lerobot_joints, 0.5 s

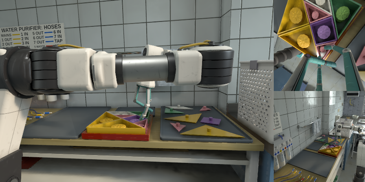R joints 88 89 -77 109 -76 91 -68, 403 -371 87, 1 24 -97, -2 -97 -24, 58, tips 0 53 155, 23 13 200, -23 14 199. Torso joints 307. Base. Camera -361 -464 324, 98 13 -15, 12 -99 -4
{"j1.pos": 87.7, "j2.pos": 88.9, "j3.pos": -77.3, "j4.pos": 109.2, "j5.pos": -75.6, "j6.pos": 90.7, "j7.pos": -67.6, "grip.pos": 33, "thumb_x.pos": 0.0, "thumb_y.pos": 53.2, "thumb_z.pos": 154.6, "index_x.pos": 23.1, "index_y.pos": 13.3, "index_z.pos": 199.6, "middle_x.pos": -23.2, "middle_y.pos": 13.6, "middle_z.pos": 199.3, "t1.pos": 306.8, "forward.pos": 0.0, "left.pos": 0.0, "turn_left.pos": 0.0}

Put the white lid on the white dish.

{"j1.pos": 87.9, "j2.pos": 88.8, "j3.pos": -77.0, "j4.pos": 108.8, "j5.pos": -75.4, "j6.pos": 91.3, "j7.pos": -67.7, "grip.pos": 33, "thumb_x.pos": 0.0, "thumb_y.pos": 52.9, "thumb_z.pos": 154.8, "index_x.pos": 22.4, "index_y.pos": 12.9, "index_z.pos": 199.6, "middle_x.pos": -23.3, "middle_y.pos": 13.6, "middle_z.pos": 199.3, "t1.pos": 306.8, "forward.pos": 0.5, "left.pos": -1.4, "turn_left.pos": 0.0}
